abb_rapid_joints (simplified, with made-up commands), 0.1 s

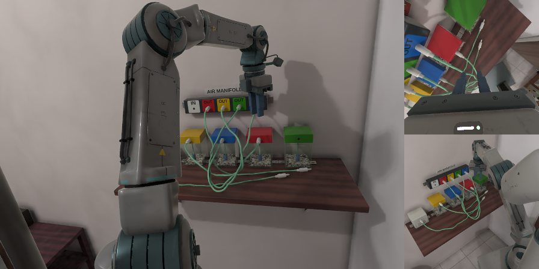R joints -38 26 -45 81 19 77 22, 591 63 251, 7 0 -100, -49 -87 -3, 25. Torso joints 452. Camera -108 -260 459, 73 59 -33, 59 -80 -12
MoveAbsJ [-37.8,25.8,-45.1,80.6,18.9,77.4,22.0], v10, fine, tool0;
g_MoveTo 25.0;
Set_torso [452.0];

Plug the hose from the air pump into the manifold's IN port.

MoveAbsJ [-34.1,28.5,-46.3,82.5,21.5,73.5,21.6], v300, fine, tool0;
